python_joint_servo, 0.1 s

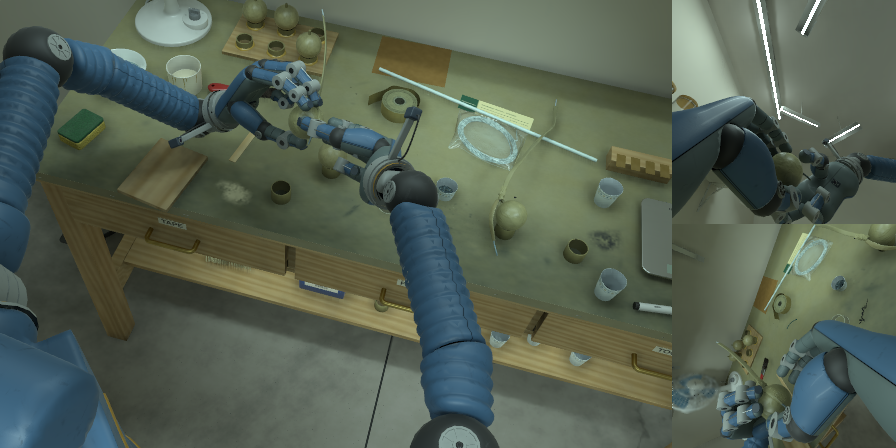R joints 94 -6 85 62 117 32 -83, 675 452 298, -37 92 -16, 71 16 -69, 69, tips 26 25 198, 42 119 200, 11 120 200, -19 69 91. L joints 106 63 21 77 -104 100 60, 651 496 297, 37 -93 6, -32 -18 -93, 60, tips 27 -28 198, 42 -114 199, 11 -115 200, -19 -68 90. Torso joints 327. Camera 180 -322 1246, 34 48 -80, 86 -50 7
right.servo_j([1.640, -0.099, 1.481, 1.087, 2.045, 0.558, -1.448])
right.gripper.move(0.069)
right.move_thumb(0.026, 0.025, 0.198)
right.move_index(0.042, 0.119, 0.200)
right.move_middle(0.011, 0.120, 0.200)
right.move_ring(-0.019, 0.069, 0.091)
left.servo_j([1.854, 1.093, 0.368, 1.341, -1.814, 1.739, 1.042])
left.gripper.move(0.060)
left.move_thumb(0.027, -0.028, 0.198)
left.move_index(0.042, -0.114, 0.199)
left.move_middle(0.011, -0.115, 0.200)
left.move_ring(-0.019, -0.068, 0.090)
torso.move(0.327)

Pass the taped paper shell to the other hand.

right.servo_j([1.672, -0.012, 1.463, 1.140, 2.005, 0.559, -1.461])
right.gripper.move(0.105)
right.move_thumb(0.026, 0.005, 0.198)
right.move_index(0.042, 0.141, 0.200)
right.move_middle(0.011, 0.142, 0.200)
right.move_ring(-0.018, 0.065, 0.101)
left.servo_j([1.888, 1.146, 0.335, 1.334, -1.839, 1.728, 1.091])
left.gripper.move(0.045)
left.move_thumb(0.027, -0.040, 0.196)
left.move_index(0.041, -0.109, 0.199)
left.move_middle(0.011, -0.110, 0.198)
left.move_ring(-0.019, -0.067, 0.091)
